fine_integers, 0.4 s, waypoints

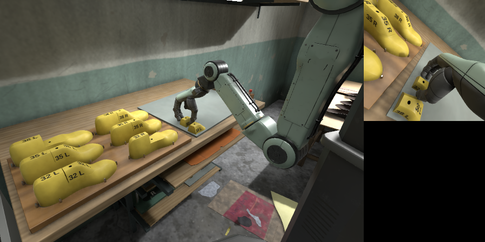R 460 189 34, -3 -2 -100, 87 49 -3, 46, tips 20 24 148, 31 89 150, 9 89 150, -13 48 79. Base. Camera -256 448 444, 83 -28 -48, -31 -95 2
46044,18872,3421,-15716,-27030,464,4597,1957,2365,14835,3060,8851,14994,857,8892,14963,-1333,4828,7937,0,0,0

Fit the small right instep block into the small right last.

46031,18872,3027,-15729,-27044,432,4193,1959,2688,14833,3060,8551,14994,857,8592,14963,-1339,4908,7916,-1,-3,3
